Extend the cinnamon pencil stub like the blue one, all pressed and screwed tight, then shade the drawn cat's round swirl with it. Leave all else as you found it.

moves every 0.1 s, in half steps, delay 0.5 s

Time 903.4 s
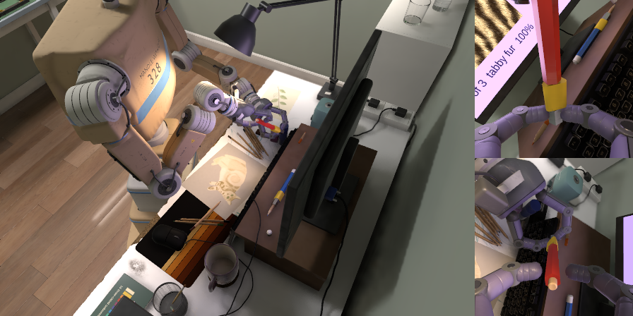C552 R515692434566571523575436482024t500479630i500520631e439693384 L532709439558513420439572467009t500514630i500489631e445693527

R498496501426420474500
R498498501426418474500
R497498499424418475500
R497498499426420474500
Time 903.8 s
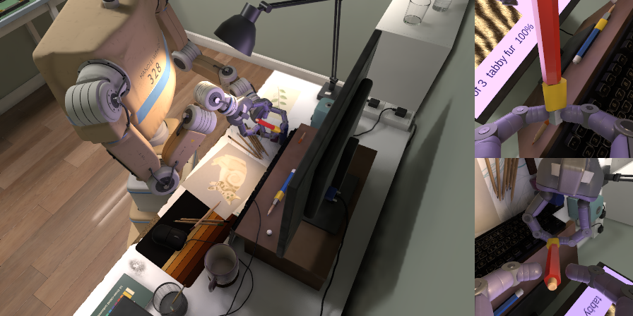C552 R515692434566572523551435557024t500479630i500520631e437694388 L532709439558513420439572467009t500514630i500489631e445693527

R498496501428422473500
R498496501426420474500
R497498499427420475500
R497498499427422475500
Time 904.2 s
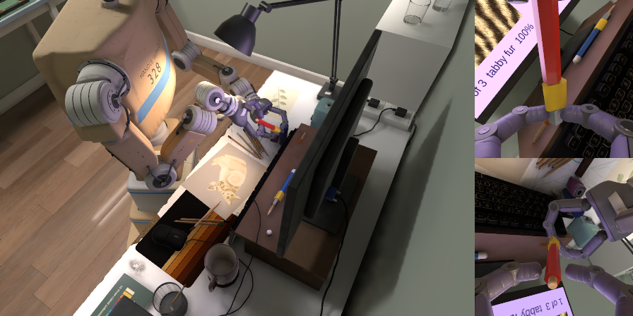C552 R515692435566572524496472596024t500479630i500520631e435694393 L532709439558513420439572467009t500514630i500489631e445693527

R497498499438434478500
R498496501456452483500
R498498501475472490500
hold
